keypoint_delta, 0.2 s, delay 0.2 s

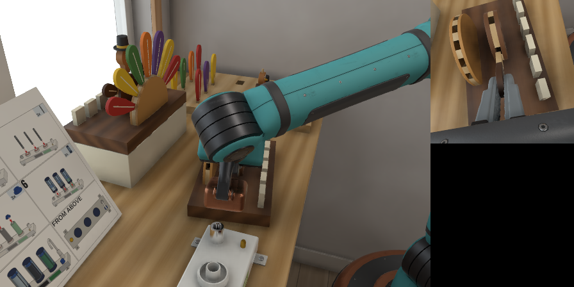R 50 431 651, 12 72 68, 99 0 -17, 7. Base. Camera 554, 1 51 86, 100 -3 0

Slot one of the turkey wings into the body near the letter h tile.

R500505509509500499495499501 B500500500
